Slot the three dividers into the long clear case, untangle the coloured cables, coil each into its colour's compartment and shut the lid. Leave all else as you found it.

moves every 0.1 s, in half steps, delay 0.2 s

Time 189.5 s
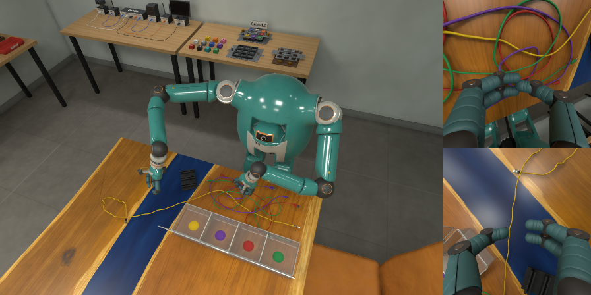C548 R409781435473592473458514590025t500479630i512520631m488520631e415710521 L511801447471594518420466550000t500506629i512497630m488497630e600763422

R552552492531512468500
R524554495529504473500
R507546496521500478500
R499526499511500489500
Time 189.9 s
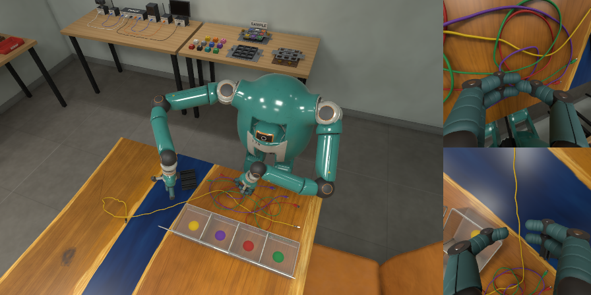C548 R425790434492599493472505596025t500479630i512520631m488520631e418718509 L511801447471594518420466550000t500506629i512497630m488497630e600763422

R499510501504500496500
hold
hold
hold
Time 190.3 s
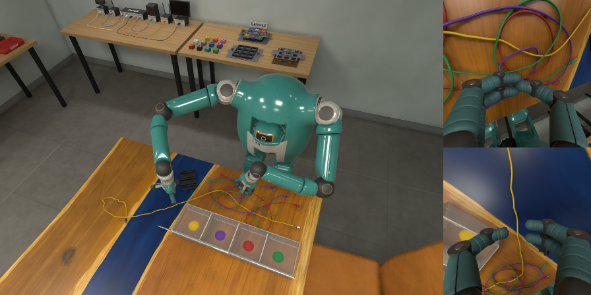C548 R425795434500600500472500596025t500479630i512520631m488520631e419720506 L511801447471594518420466550000t500506629i512497630m488497630e600763422

hold
L497520500
L497540500
L497548500e504512510
